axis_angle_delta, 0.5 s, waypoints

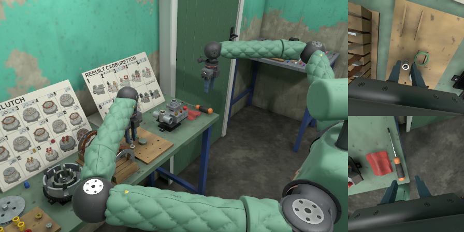R 732 -369 972, 0 0 -100, -2 -100 0, 46. L 822 128 881, 0 -1 -100, 0 -100 1, 26. Base. Camera 49 835 1626, 52 -68 -52, -79 -61 2

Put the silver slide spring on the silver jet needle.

right position: 0.0 0.1 0.0; rotation: -0.04 -0.96 -0.29 0.1
left position: 0.0 0.0 0.0; rotation: 0.93 0.33 0.16 0.2; gripper: 0.0
base: 0.0 0.0 0.0
